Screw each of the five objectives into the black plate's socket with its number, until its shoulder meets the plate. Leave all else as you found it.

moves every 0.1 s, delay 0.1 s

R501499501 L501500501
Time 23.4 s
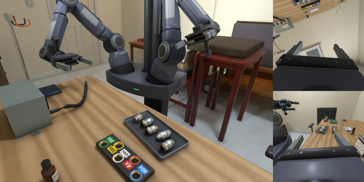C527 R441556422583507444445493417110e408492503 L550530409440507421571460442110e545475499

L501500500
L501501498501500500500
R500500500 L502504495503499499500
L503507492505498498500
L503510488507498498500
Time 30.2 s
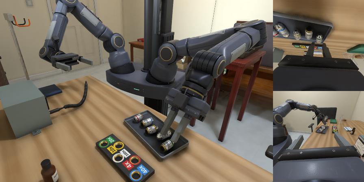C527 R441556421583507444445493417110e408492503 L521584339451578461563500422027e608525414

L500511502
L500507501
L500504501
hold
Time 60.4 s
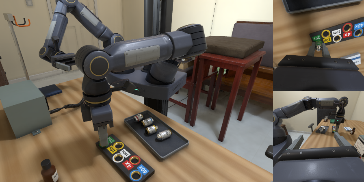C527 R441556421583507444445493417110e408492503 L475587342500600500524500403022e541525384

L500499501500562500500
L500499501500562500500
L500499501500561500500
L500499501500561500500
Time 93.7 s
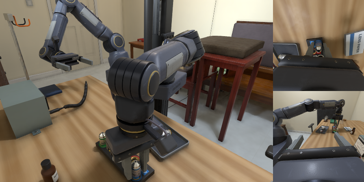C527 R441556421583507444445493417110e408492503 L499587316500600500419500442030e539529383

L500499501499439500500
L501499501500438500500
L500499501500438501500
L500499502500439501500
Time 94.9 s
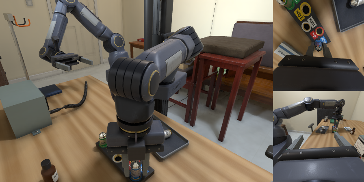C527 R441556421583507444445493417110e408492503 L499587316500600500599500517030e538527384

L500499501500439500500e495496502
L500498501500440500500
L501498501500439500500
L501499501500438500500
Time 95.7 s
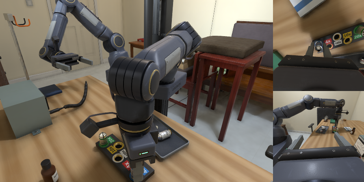C527 R441556421583507444445493417110e408492503 L499586316500600500462500593030e536524385

L500499502500463500500
L501499501500486500500
hold
hold
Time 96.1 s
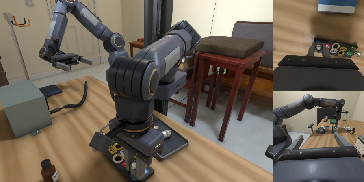C527 R441556421583507444445493417110e408492503 L498586316500600500426500567023e535524385

hold
L501500501500505500500
L501500501500525500500
L501500501500547500500
L501500501500558500500
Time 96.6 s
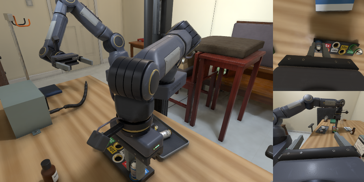C527 R441556421583507444445493417110e408492503 L498586316500600500437500578022e536524385

L501500501500561500500
L501500501500562500500
L501500501500562500500
L501500501500561500500
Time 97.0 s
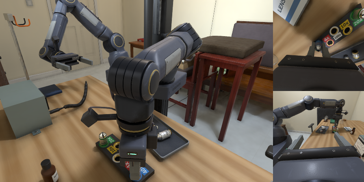C527 R441556421583507444445493417110e408492503 L498586316500600500519500598022e537525384

L501500501499561500500e500501499
L501500501499562500500
L501500501500561500500
L501500501500562500500
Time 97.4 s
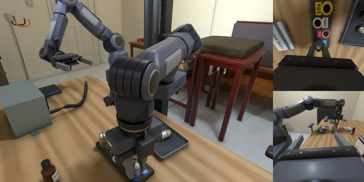C527 R441556421583507444444493417110e408492503 L498586316500600500588500547022e537526384

L500500501500562500500
L500500501500561500500
L500500501499561500500
L500500501499562500500
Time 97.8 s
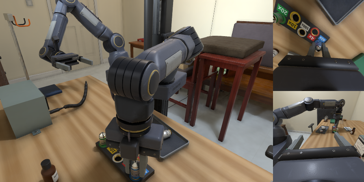C527 R441556421583507444445493417110e408492503 L499586316500600500592500461022e538527384

L500500501500562500500
L500500501500560500500
L500500501500562500500
L500500501500561500500
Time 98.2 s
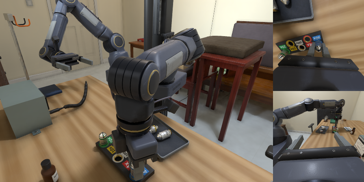C527 R441556421583507444445493417110e408492503 L499586316500600500526500403022e539528383

L500500501500561500500
L500500501500562500500
L500500501500562500500
L500500501500561500500e498500501
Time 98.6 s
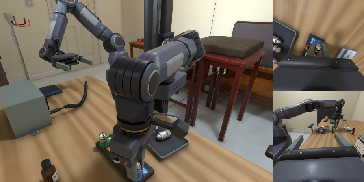C527 R441556421583507444444493417110e408492503 L499586316500600500432500427022e539530383

L500500501500561500500
L500500501499561500500
L500500501499558500510
L500500501500536500507
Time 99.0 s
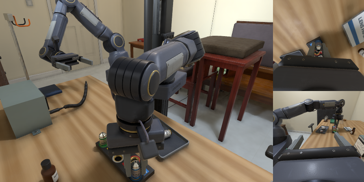C527 R441556421583507444445493417110e408492503 L499586316500600500400500497022e540530383

hold
L500500501500502500500
hold
hold
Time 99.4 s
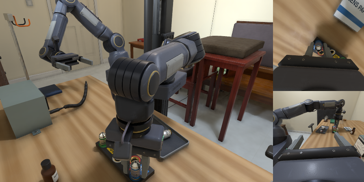C527 R441556421583507444445493417110e408492503 L498587316500600500404500528032e540530383

hold
hold
L501498501500475500500
L501498501500450500500
L500499502500440500500
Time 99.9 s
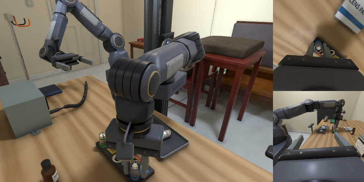C527 R441556421583507444445493417110e408492503 L499587316500600500401500515029e540530383

L500499502500439500500
L500499501500440500500
L500499501500438500500
L500499501500439500500
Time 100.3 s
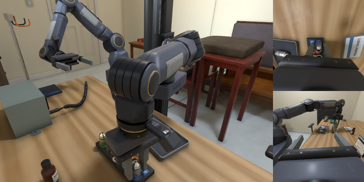C527 R441556421583507444445493417110e408492503 L499587316500600500426500433029e539530383

L501499501499438500500
L500498501499439500500
L501499501500438500500
L500499501500439501500
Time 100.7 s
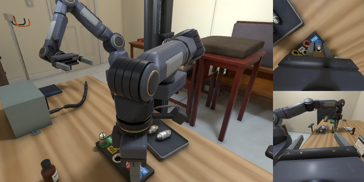C527 R441556421583507444445493417110e408492503 L499587316500600500507500400029e539529383

L500500502500440500500
L501499502500440500500e495496501
L500499501500439500500
L501498501500438500500
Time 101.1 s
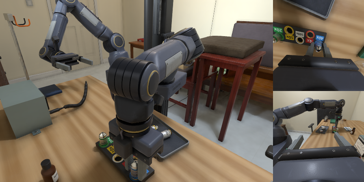C527 R441556421583507444444493417110e408492503 L498587316500600500581500442029e538528384

L500499501500439500500
L500499501500439500500
L500499501500439500500
L501499501500439500500
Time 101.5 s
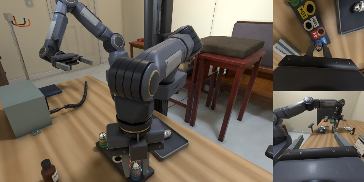C527 R441556421583507444445493417110e408492503 L498587316500600501596500528029e537527384

L500499501500438500500
L500499502500438500500
L500499502500438500500
L501499501500439500500
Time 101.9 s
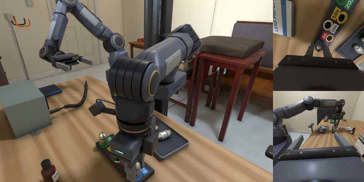C527 R441556421583507444445493417110e408492503 L498587316500600500537500593029e537526384

L501499501500438500500
L500499501500440500500
L500499501500444500490e493497502
L500499501500464500500
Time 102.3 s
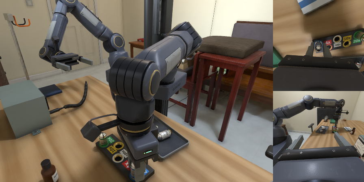C527 R441556421583507444445493417110e408492503 L498587316500600500442500582029e535524385

hold
L501499501500498500500
hold
hold
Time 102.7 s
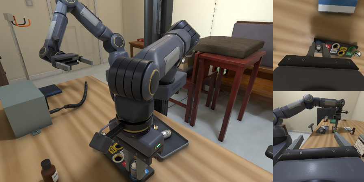C527 R441556421583507444445493417110e408492503 L498586316500600500426500567023e535523385

L501499501500504500500
L501499501500525500496
L501499501500548500500
L501499501500558500500
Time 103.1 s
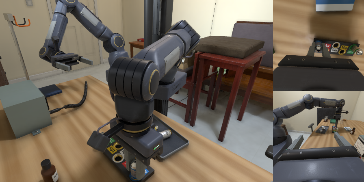C527 R441556421583507444445493417110e408492503 L498586316500600500437500578022e535524385

L501499501500560500500
L501499501500561500500
L501499501500561500500
L501499501499561500500
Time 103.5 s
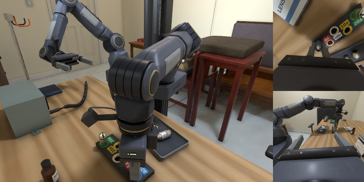C527 R441556421583507444445493417110e408492503 L498586316500600500519500598022e536525385

L501499501499562500500
L501499501500561500500
L501499501500561500500
L501499501500561500500
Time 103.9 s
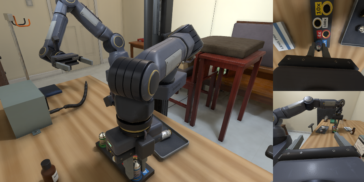C527 R441556421583507444445493417110e408492503 L498587316500600500588500547022e537526384

L500499501499562500500
L500499501499562500500
L500499501500561500500
L500499501500562500500
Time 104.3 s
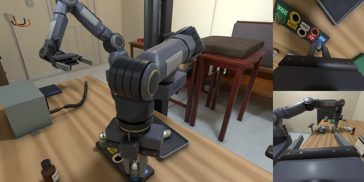C527 R441556421583507444445493417110e408492503 L499587316500600500592500461022e538527384

L500499501500562500500
L500499501500560500500
L500499501500562500500e498501500
L500499501500562500500
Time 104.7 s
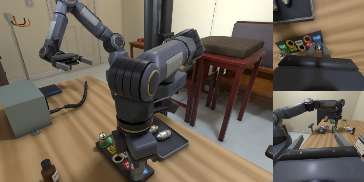C527 R441556421583507444445493417110e408492503 L499587316500600500527500404022e539529383

L500499501500561500500
L500499501500562500500
L500499501500561500500
L500499501500562500500
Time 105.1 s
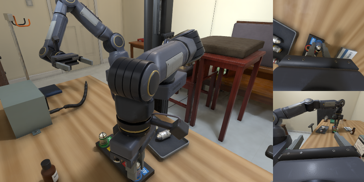C527 R441556421583507444445493417110e408492503 L499587316500600500441500419022e539529383

L500499501499562500500
L500499501500562500500
L500499501500556500510
L500499501500536500507
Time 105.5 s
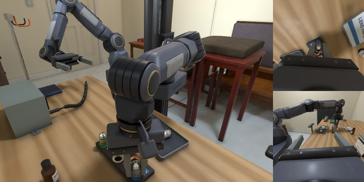C527 R441556421583507444445493417110e408492503 L499587316500600500400500496022e540530383

L500499501500514500500
hold
hold
hold
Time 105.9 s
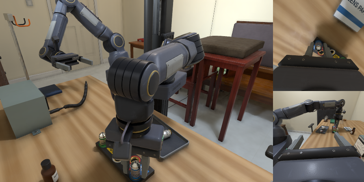C527 R441556421583507444445493417110e408492503 L498587316500600500404500528031e539531382

hold
hold
L501499502
hold
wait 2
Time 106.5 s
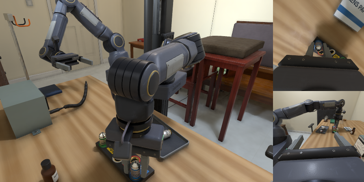C527 R441556421583507444445493417110e408492503 L499587316500600500404500528029e540531382

L500499501500475500500
L500499501500450500500
L500499501500440500500
L501499501499439500500
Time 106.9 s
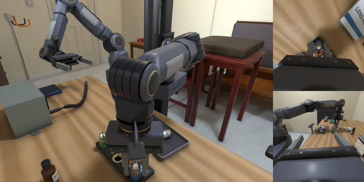C527 R441556421583507444445493417110e408492503 L498587316500600500400500494029e540531383

L500499501499439500500
L500499501500439500500
L500499501500439501500e496497501
L500499501500439501500
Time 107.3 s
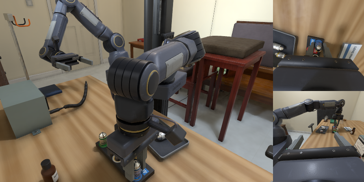C527 R441556421583507444445493417110e408492503 L499587316501600500443500418029e539530383

L501498501500440500500
L500499501500440500500
L501499501500438500500
L501499502500439500500
